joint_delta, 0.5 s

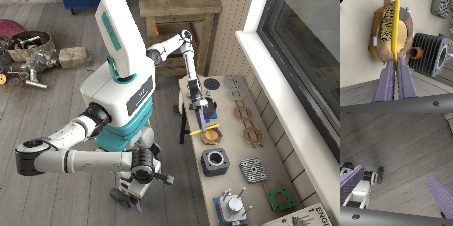R joints -15 128 26 110 -54 83 -148, 382 -335 305, 0 0 -100, 0 -100 0, 128. L joints 32 82 -70 130 38 -18 130, 405 200 62, 54 -54 -64, 63 -25 74, 7. Torso joints 390. Base. Camera 595 -574 1188, -29 55 -79, 88 48 1

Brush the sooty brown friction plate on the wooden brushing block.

R499501501499501500500500 L470473523526424455568493 B500500500
